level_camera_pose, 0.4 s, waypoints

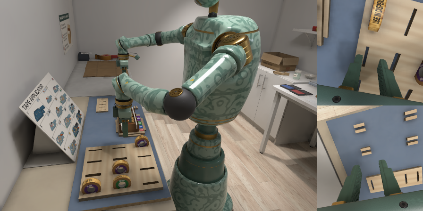R -200 426 1296, 1 100 1, 20 1 -98, 30. L -124 488 768, 0 100 0, 21 0 -98, 26. Base. Camera 602, 2 43 90, 100 -4 0
R450607574501600501520501402030 L469622442500600500521500402026 B500500500

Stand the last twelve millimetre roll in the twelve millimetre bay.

L473624401500600500521500402026
